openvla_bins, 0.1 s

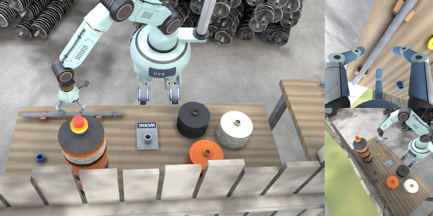R -420 -1 1527, -6 59 80, 11 80 -59, 73, tips 0 -45 146, 38 22 146, -38 22 146. Base. Camera 1335, 7 -59 -80

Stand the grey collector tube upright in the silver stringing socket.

127 128 128 128 128 129 132 128 128 128 128 128 128 128 128 128 128 128 128
